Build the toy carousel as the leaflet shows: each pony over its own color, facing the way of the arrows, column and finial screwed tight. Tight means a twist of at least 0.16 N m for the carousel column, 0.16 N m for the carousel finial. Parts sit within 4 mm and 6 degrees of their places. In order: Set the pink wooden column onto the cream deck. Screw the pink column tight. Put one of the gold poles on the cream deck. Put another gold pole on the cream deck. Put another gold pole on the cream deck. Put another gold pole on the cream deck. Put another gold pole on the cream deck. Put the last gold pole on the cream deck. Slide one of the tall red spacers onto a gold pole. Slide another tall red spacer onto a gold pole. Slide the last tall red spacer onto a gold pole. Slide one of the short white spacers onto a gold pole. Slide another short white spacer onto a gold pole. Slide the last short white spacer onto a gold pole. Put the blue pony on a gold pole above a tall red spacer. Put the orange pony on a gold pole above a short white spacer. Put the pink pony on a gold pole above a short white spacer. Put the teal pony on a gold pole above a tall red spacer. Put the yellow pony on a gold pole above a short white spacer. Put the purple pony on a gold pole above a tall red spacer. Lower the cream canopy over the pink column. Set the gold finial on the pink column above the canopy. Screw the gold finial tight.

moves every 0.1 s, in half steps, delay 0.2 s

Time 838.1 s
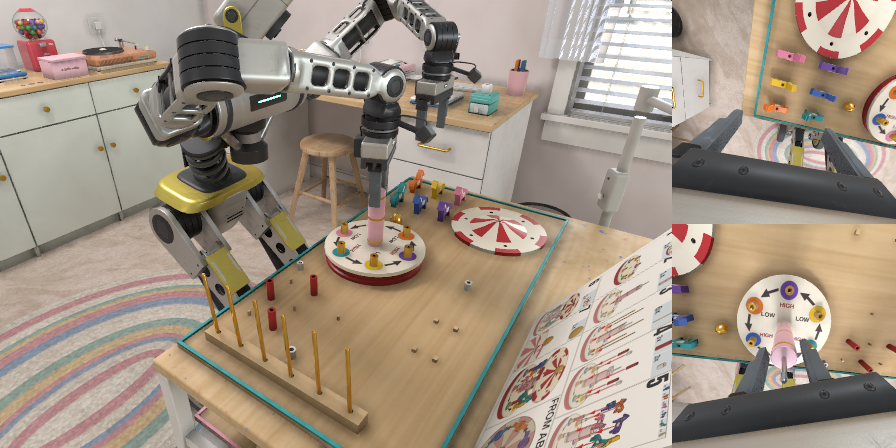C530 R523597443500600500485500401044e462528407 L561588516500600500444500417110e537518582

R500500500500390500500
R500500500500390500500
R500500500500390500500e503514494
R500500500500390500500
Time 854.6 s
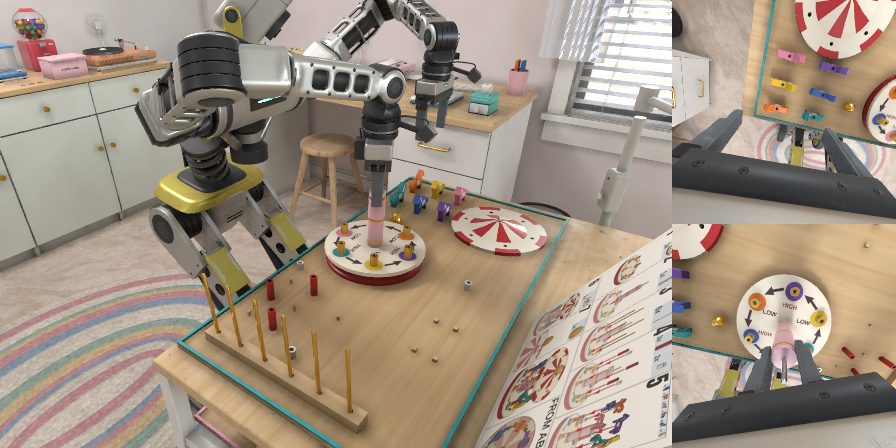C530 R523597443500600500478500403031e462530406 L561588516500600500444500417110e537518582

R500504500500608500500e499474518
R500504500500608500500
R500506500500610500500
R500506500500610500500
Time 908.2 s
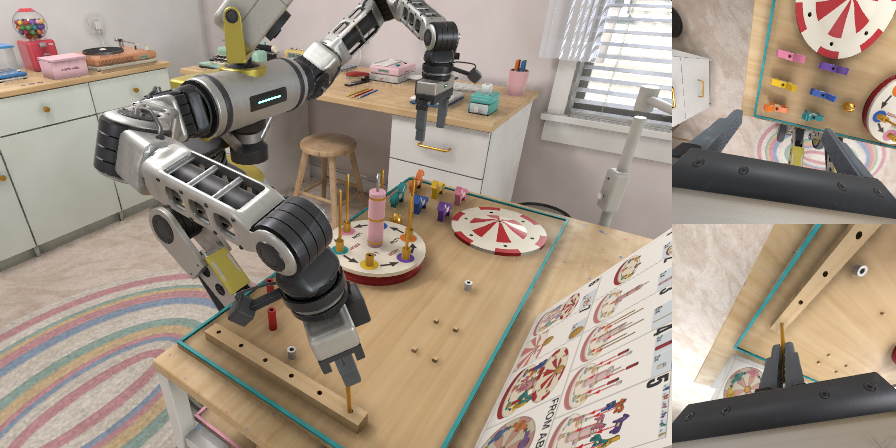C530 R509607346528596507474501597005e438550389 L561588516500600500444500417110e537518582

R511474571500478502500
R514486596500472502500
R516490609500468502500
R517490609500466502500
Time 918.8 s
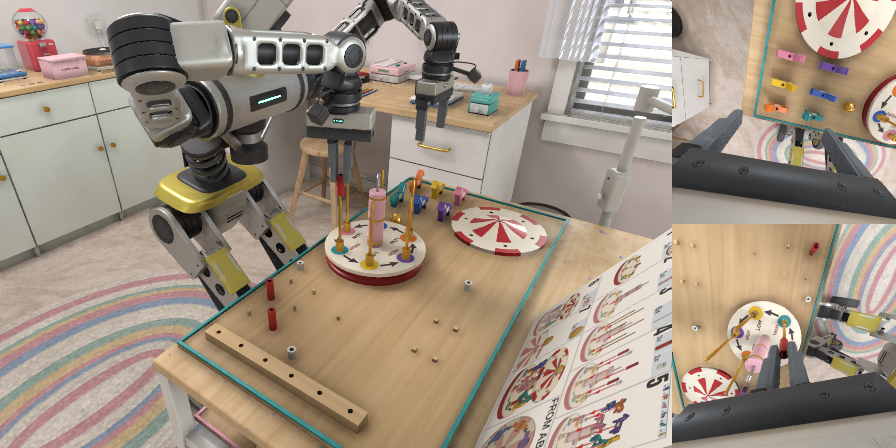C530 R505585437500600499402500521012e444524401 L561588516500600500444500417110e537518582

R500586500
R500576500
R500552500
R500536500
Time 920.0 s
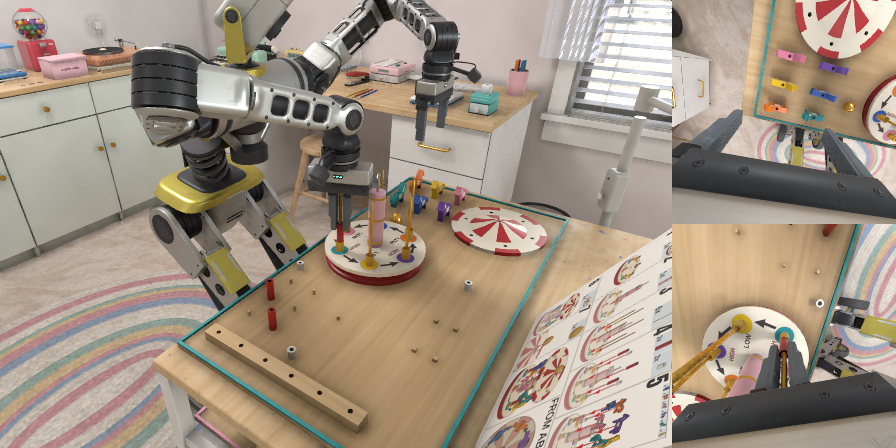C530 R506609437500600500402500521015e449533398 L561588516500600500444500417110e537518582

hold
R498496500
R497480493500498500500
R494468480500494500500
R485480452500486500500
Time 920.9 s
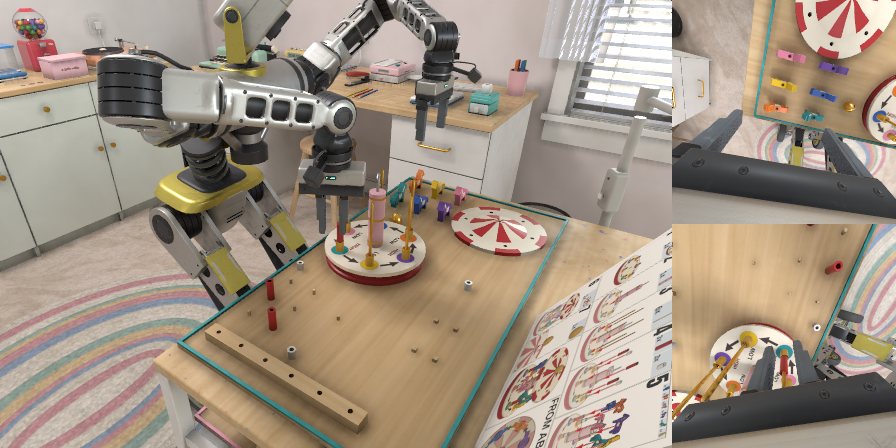C530 R501606425500600500400500508026e440534394 L561588516500600500444500417110e537518582

R422522448500470500500e407538484
R417522464500472502500e408536492
R423518477500476502500
R440514484498482500500
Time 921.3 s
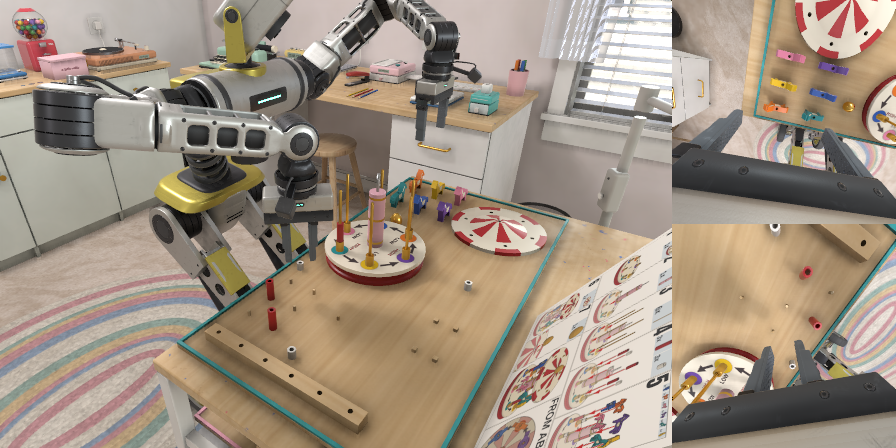C530 R486611412500600500401500486030e421541389 L561588516500600500444500417110e537518582

R461508490498488500500
R480504496
hold
hold
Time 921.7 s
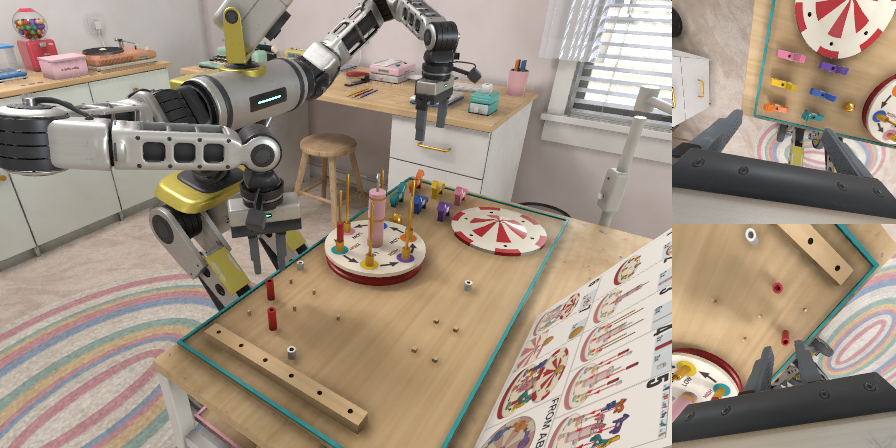C530 R475613409501600500404500474030e406548390 L561588516500600500444500417110e537518582

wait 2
R500522500
R502542500502500500500
R502542500
R500530500e505514497
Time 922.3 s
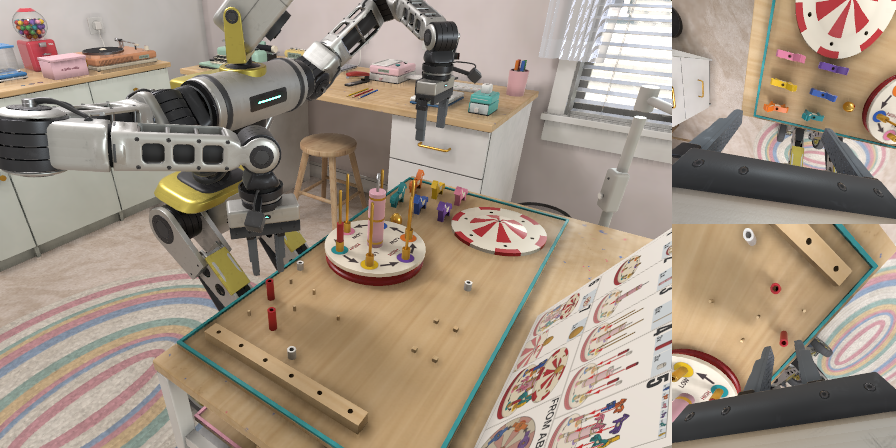C530 R474615409500600500403500474030e406549389 L561588516500600500444500417110e537518582

R500516500500500500500e500512498
Re500508498
hold
R500500500500500500479
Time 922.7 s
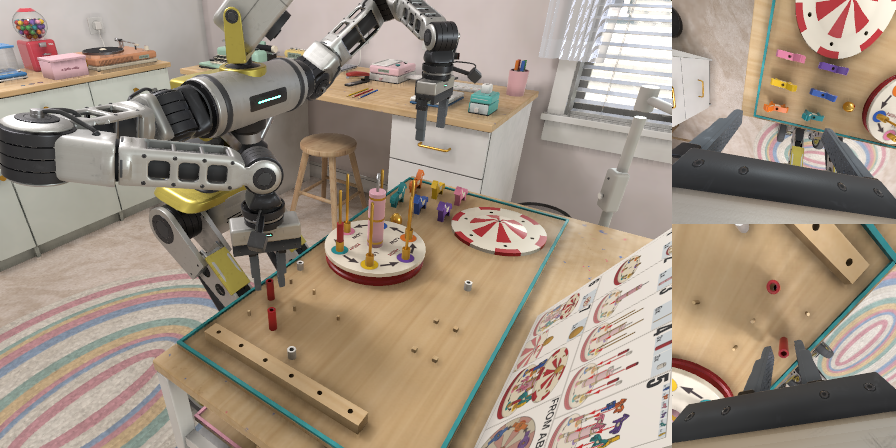C530 R474622409500600501403500474030e407551389 L561588516500600500444500417110e537518582

hold
R500500500
hold
hold
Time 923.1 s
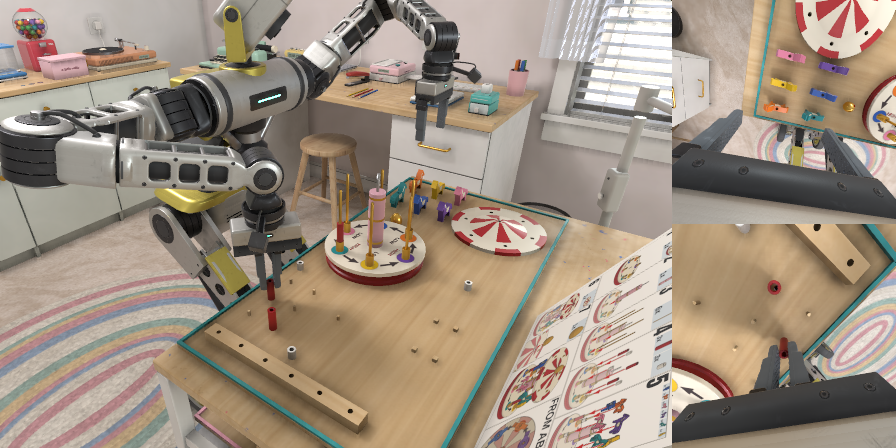C530 R475622409500600500404500474013e407552389 L561588516500600500444500417110e537518582

R500500500500500500496
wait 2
R500478500
R502456498
R518448500500498500500
R538448501500496500500
R561448500500492500500
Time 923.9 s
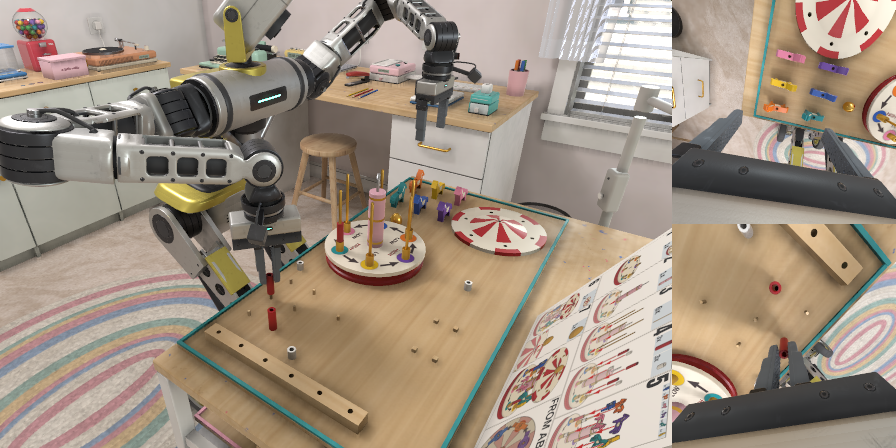C530 R475617409500600500404500474013e406551389 L561588516500600500444500417110e537518582

R580448499500490500500e579454503
R587448501500488500500
R589446503500488500500
R586448509500488500500
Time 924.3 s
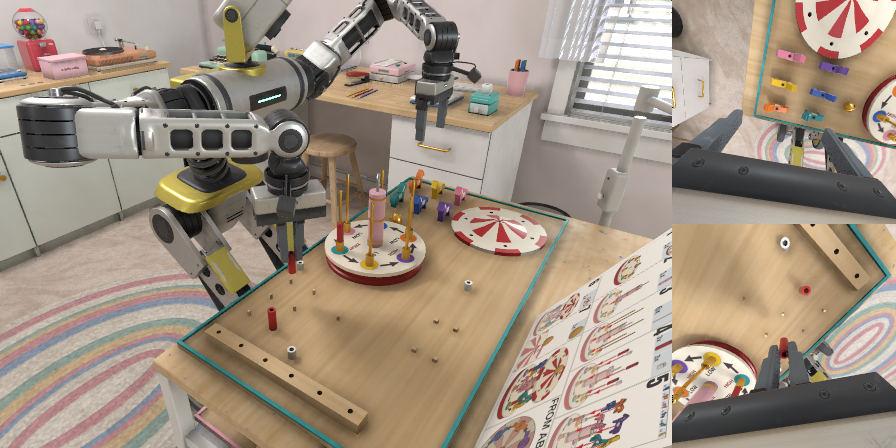C530 R487606409500600501405500469013e418543389 L561588516500600500444500417110e537518582

R584448516500488500500
R583446524500488498500
R579446532500490498500
R576448541498490500500
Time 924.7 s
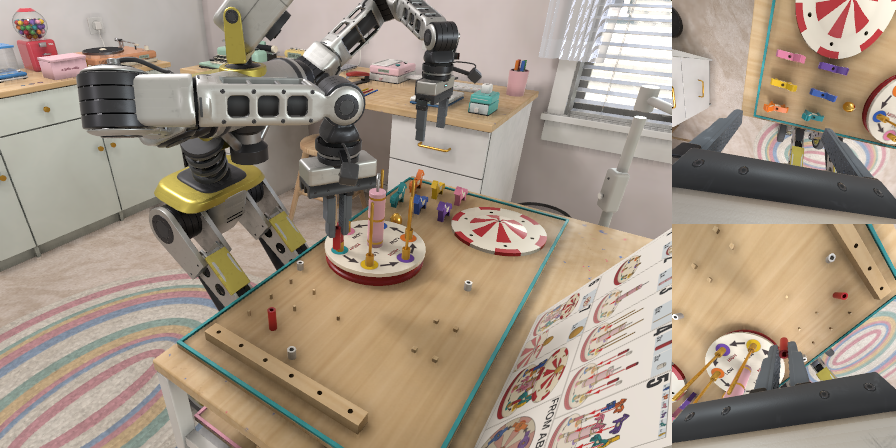C530 R506594411499600501408499460013e437536393 L561588516500600500444500417110e537518582

R572448549498488500500
R571448553500488500500
R567452552500490498500
R558468546500490498500
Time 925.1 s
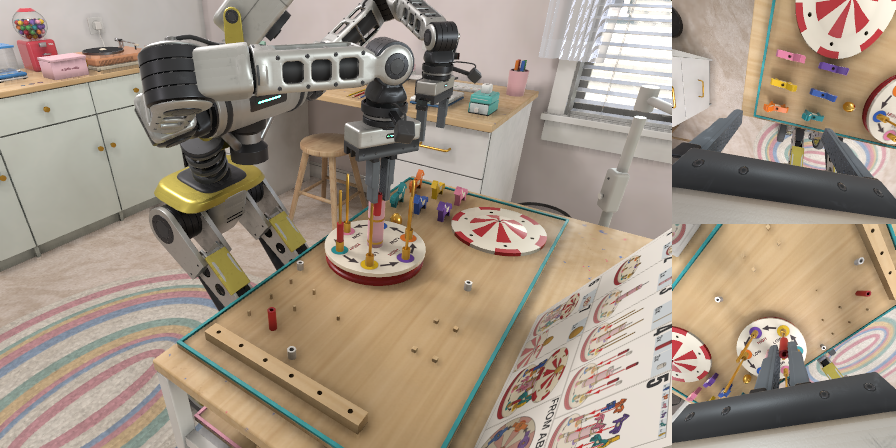C530 R523582419499600500412499452013e454531401 L561588516500600500444500417110e537518582

R546486535500492500500e545492541
R528506522500496500500
R511516508
R502516500
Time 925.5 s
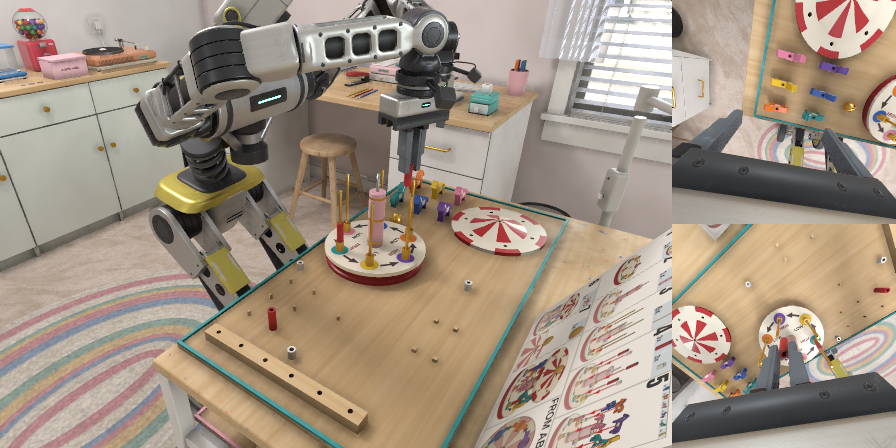C530 R536575429499600500416499446013e467528412 L561588516500600500444500417110e537518582

R500510498
hold
hold
hold
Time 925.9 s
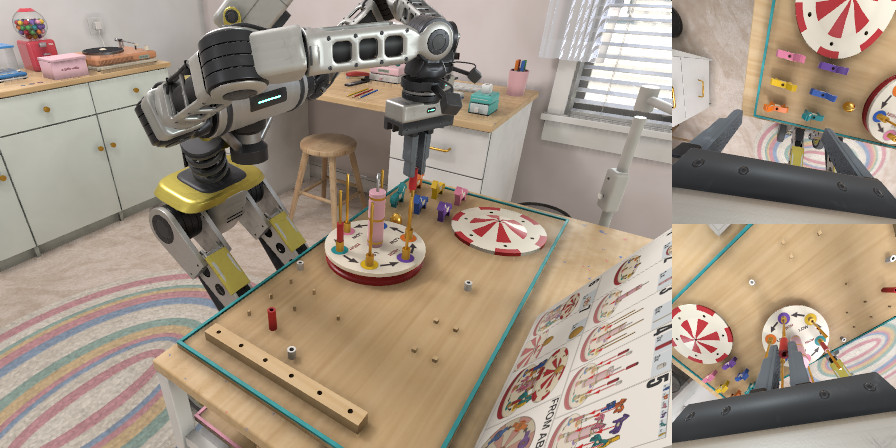C530 R537578431499600500416500445013e468529412 L561588516500600500444500417110e537518582

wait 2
R500508500
R500516502
R500520500
R502522500
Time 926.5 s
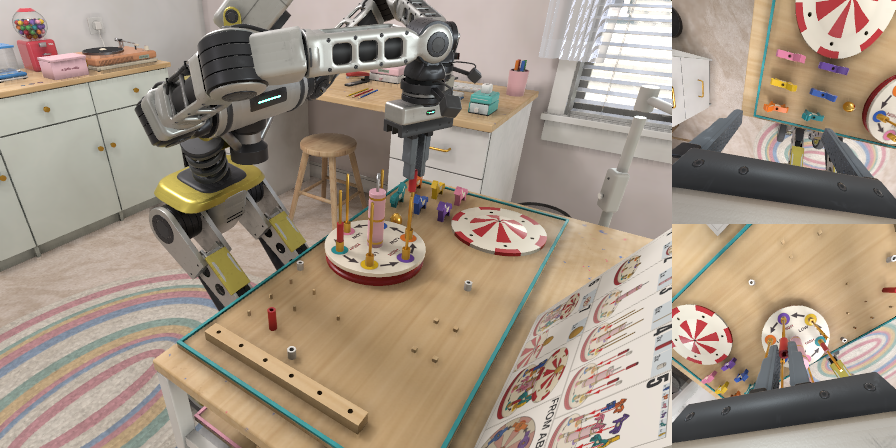C530 R537579431499600500416500446013e468529412 L561588516500600500444500417110e537518582

R500522500
R500524500
R500532500500500498500
R500546500
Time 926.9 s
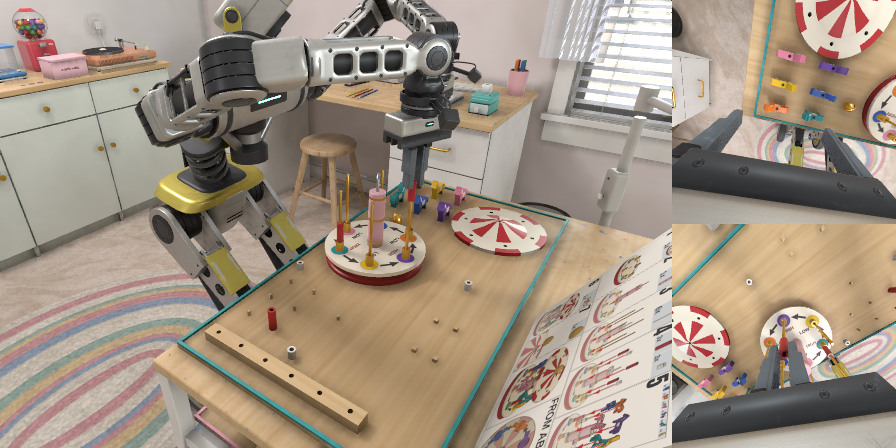C530 R537584431499600500416500446013e468531411 L561588516500600500444500417110e537518582

R500570500
R500588500
R500576500
R500552500
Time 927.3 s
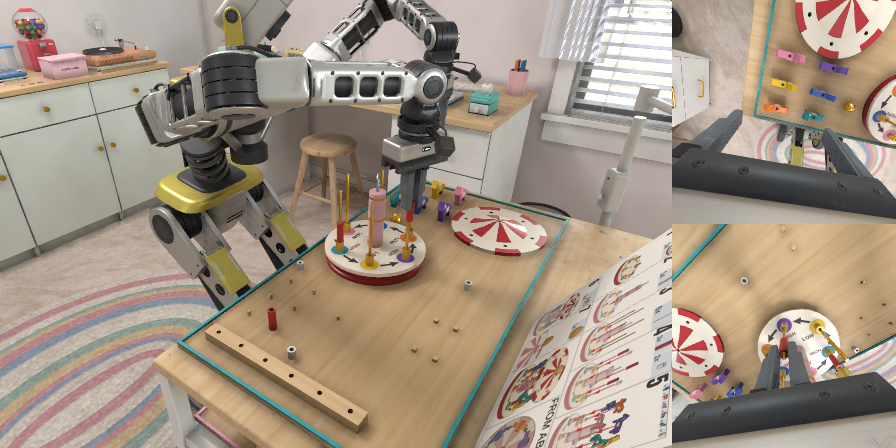C530 R537596431500600500416500445013e469535409 L561588516500600500444500417110e537518582

R500536500
R500528500
R500514500
hold
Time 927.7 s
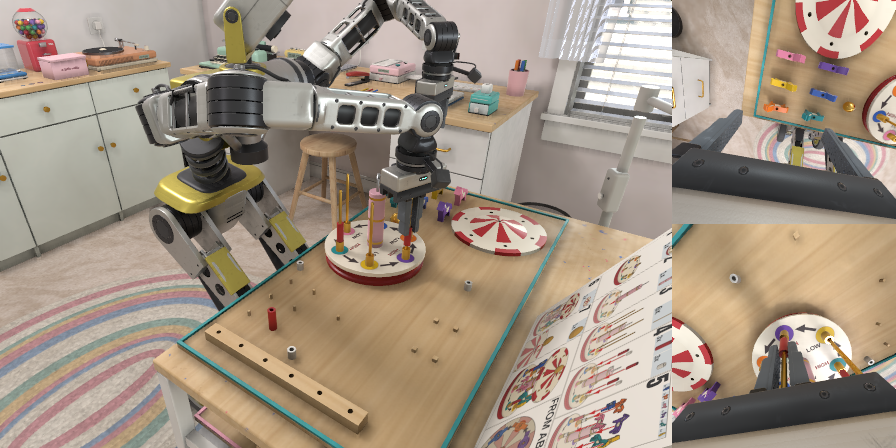C530 R537608431500600500416500446013e470541407 L561588516500600500444500417110e537518582

R500500500
hold
R500500500500500500513
hold
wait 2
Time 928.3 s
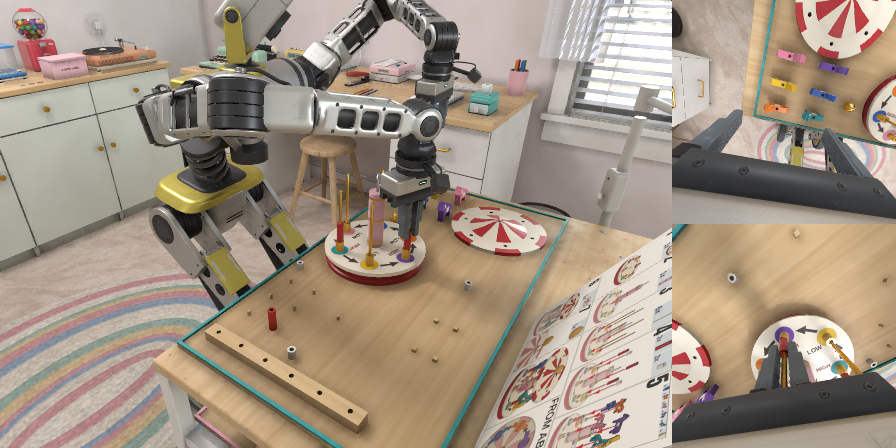C530 R537609431500600500416500446013e470542407 L561588516500600500444500417110e537518582

R500494500
R500468500
R500436500
R498410500
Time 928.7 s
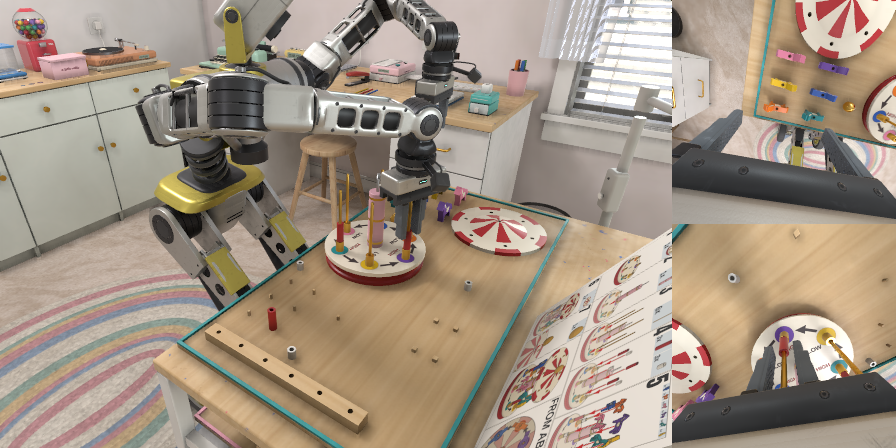C530 R537608431500600500416500446026e470542407 L561588516500600500444500417110e537518582

R495400495500498500504
R482412476500490500500e475458501
R466436455500484502500
R449478437500478502500
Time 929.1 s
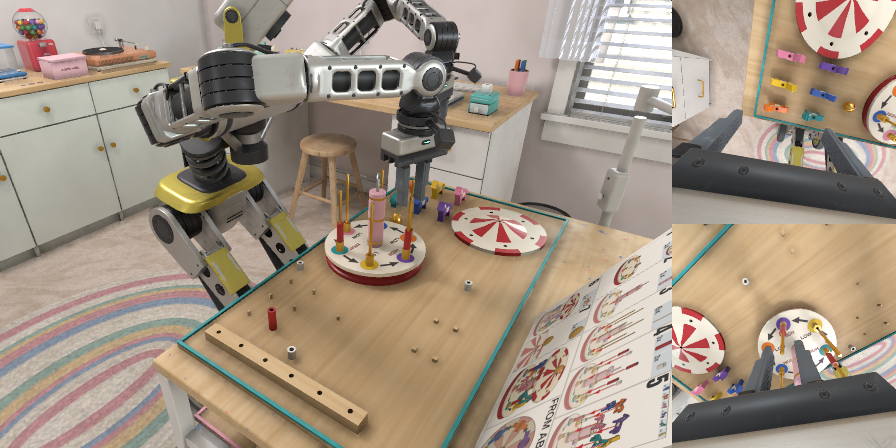C530 R536588430500600500417501444030e468535408 L561588516500600500444500417110e537518582

R441518427500474500500
R438540423500472500500
R435546426500472500500
R431550434500472500500
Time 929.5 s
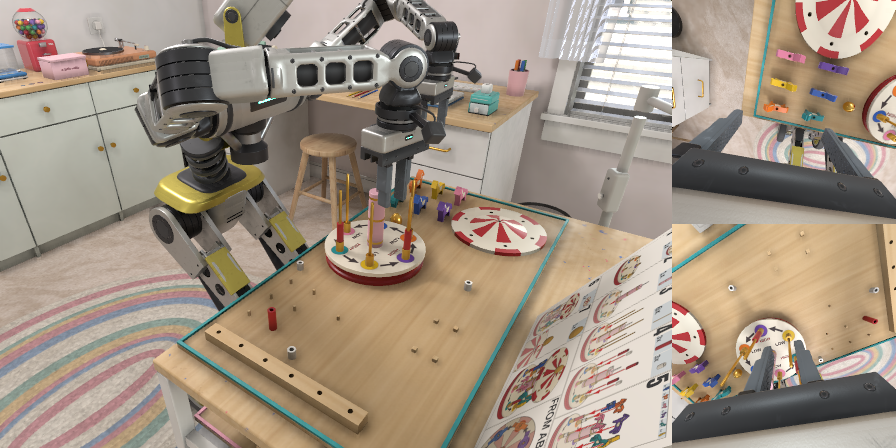C530 R525586415500600500428500431030e456532401 L561588516500600500444500417110e537518582

R426550439500472500500
R419548447500472502500
R413548457500474502500
R411548464500474500500
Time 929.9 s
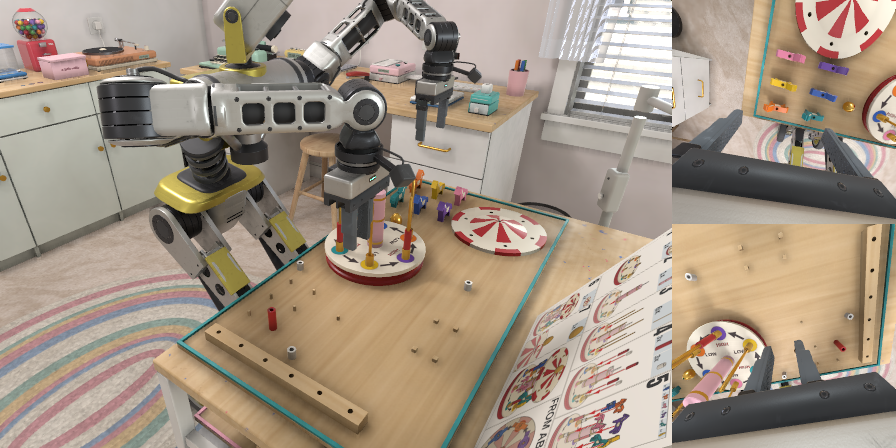C530 R510596401500600500445501417030e440540392 L561588516500600500444500417110e537518582

R410546470500472500500e408530490
R412544473500474500500e413530497
R417542476500476500500e420532503
R434534481500482502500
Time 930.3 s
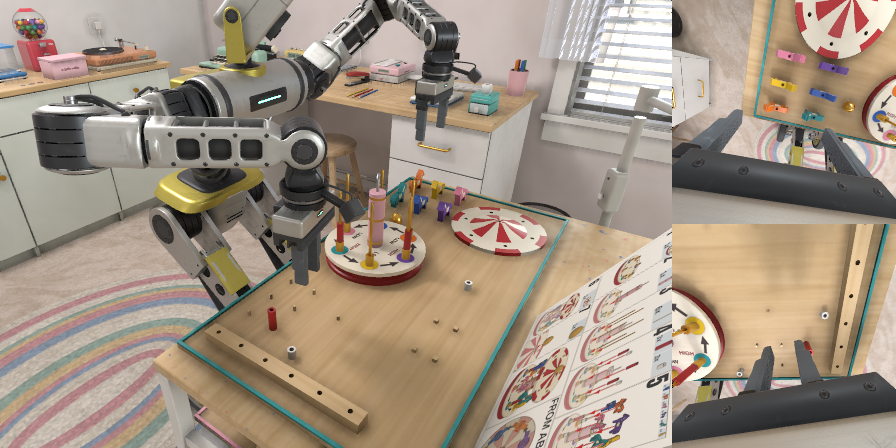C530 R490607393500600500463500407030e420547388 L561588516500600500444500417110e537518582

R458520488500488502500
R481510494
hold
R500500500500500500500
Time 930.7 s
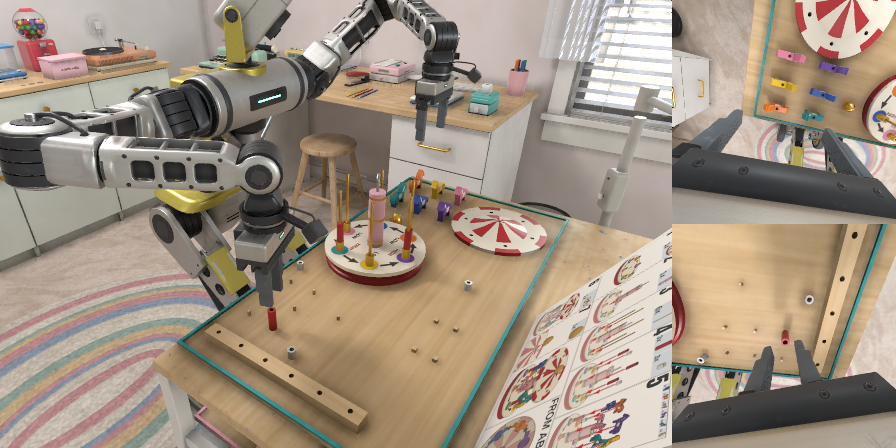C530 R478613390500600500475500403030e406553389 L561588516500600500444500417110e537518582

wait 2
R502520498
R504540499
R502542500
R500530500
